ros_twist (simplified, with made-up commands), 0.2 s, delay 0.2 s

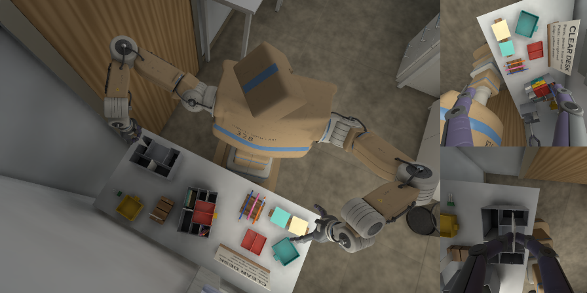R 181 -534 217, -1 0 -100, -99 16 1, 0, tips 0 -5 145, 0 6 146. L 370 211 384, -9 -27 -96, 90 -43 3, 126, tips 0 75 146, 0 -74 147. Base. Camera 464 -69 1316, -29 -8 -95, -26 97 0

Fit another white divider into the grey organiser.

right_twist: {linear: {x: 0.000, y: 0.002, z: -0.008}, angular: {x: 0.01, y: 0.01, z: 0.00}}
right_gripper: {position: 0.000}
right_thumb: {thumb_x: 0.000, thumb_y: 0.000, thumb_z: 0.000}
right_index: {index_x: 0.000, index_y: 0.000, index_z: 0.000}
left_twist: {linear: {x: 0.000, y: 0.000, z: 0.000}, angular: {x: 0.00, y: 0.00, z: 0.00}}
left_gripper: {position: 0.126}
left_thumb: {thumb_x: 0.000, thumb_y: 0.000, thumb_z: 0.000}
left_index: {index_x: 0.000, index_y: 0.000, index_z: 0.000}
cmd_vel: {linear: {x: 0.000, y: 0.000}, angular: {z: 0.00}}
